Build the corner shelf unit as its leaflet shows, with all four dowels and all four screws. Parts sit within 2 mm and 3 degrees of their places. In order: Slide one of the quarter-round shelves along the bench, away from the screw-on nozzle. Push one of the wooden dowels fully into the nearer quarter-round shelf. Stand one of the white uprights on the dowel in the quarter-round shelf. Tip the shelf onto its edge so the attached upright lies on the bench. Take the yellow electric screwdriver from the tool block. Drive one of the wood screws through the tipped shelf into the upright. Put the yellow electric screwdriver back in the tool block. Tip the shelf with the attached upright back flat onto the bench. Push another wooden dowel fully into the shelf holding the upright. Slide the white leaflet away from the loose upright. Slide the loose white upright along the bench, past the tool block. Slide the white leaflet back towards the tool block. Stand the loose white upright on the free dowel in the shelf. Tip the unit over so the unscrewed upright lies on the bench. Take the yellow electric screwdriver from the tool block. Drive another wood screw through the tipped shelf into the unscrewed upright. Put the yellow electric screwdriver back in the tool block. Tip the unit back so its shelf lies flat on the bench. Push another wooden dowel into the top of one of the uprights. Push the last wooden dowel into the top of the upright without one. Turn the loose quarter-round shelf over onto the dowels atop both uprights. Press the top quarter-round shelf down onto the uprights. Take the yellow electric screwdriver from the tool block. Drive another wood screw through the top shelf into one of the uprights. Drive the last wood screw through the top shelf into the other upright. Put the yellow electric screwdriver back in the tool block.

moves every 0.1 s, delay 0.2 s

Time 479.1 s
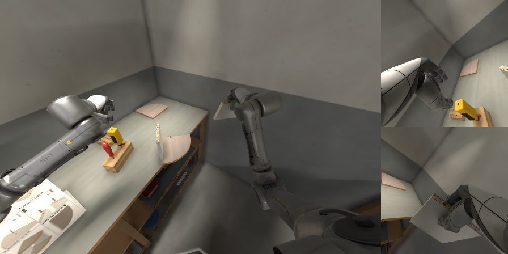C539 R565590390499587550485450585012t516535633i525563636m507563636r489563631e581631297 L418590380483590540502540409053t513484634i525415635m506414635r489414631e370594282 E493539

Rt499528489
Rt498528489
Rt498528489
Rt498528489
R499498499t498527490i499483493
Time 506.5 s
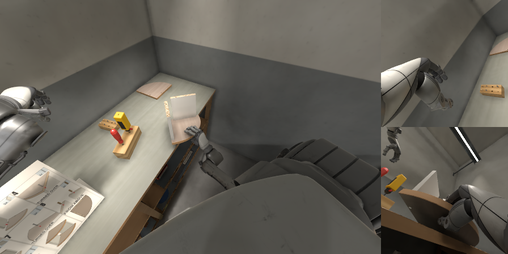C552 R494663373425522562493404526011t516535634i526562635m507563635r489564631e571645267 L365585338469590529538540417053t513484634i525415635m506414635r489414631e360590229 E470551

R499478508486500497500t507548472
R499479509486500497500t507548472
R499480510486500497500t507548472
R498481511487501497500t507547473
R498482512487501497500t507547473
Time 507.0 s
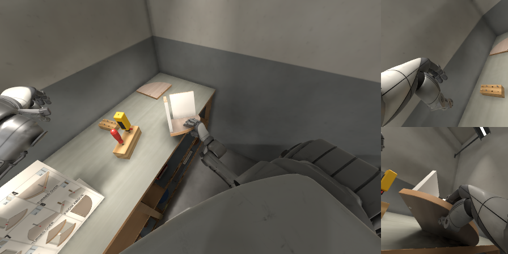C552 R493655377426541554488414549011t516535634i526562635m508563635r489564631e575644264 L365585338469590529538540417053t513484634i525415635m506414635r489414631e360590229 E470551

R498482513486500497500t507547473
R499483513486500497500t507547473
R499484513486500497500t507547473
R500485513486500496500t507547473
R501486513486501496500t507548473
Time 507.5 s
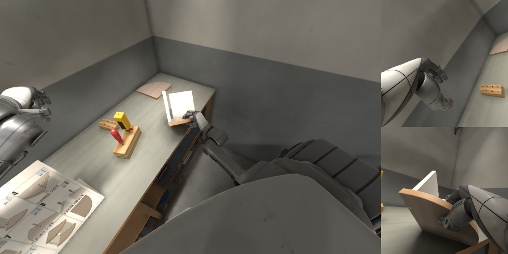C552 R492647383430558541483430570011t516535634i526562635m508563635r489564631e578643272 L365586338469590529538540417053t513484634i525415635m506414635r489414631e360590229 E470551

R501487514486501497500t507547473
R500488515486500497500t507547473i494474487r500492497
R499490517486500496500t507547473r500492497
R498491518486501496500t507547473
R498493519485501496500t507547473
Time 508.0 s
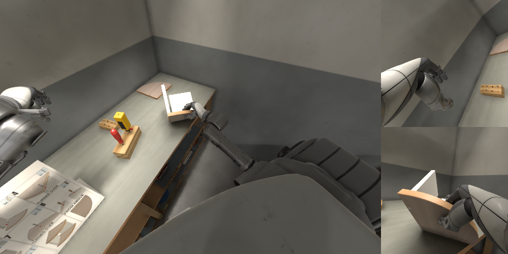C552 R491641391434571524479452585011t516535634i526562635m508564635r489565631e582639288 L365585338469590529538540417053t513484634i525415635m506414635r489414631e360590229 E470551

R498495519485500497500t507547473
R498497520485500497500t507547473
R498498520485501496500t507547473
R498500520485501496500t507547473
R499502520486500496500t507547473
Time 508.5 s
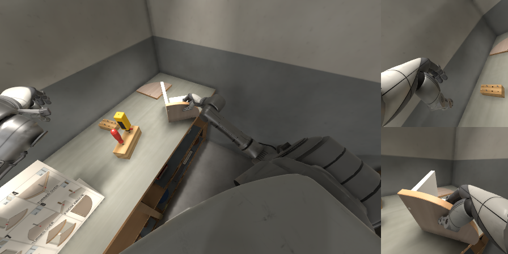C552 R488638400439579503476478595011t516536634i526563635m508564635r489565631e583631309 L365585338469590530538541417053t513484634i525415635m506414635r489414631e360590229 E470551

R500503517488500496500t507547473
R501504512491501497500t507547473
R502504506495501498500t507546473i494473486
Rt507546473
R504505499499501500500t507546473m498484492
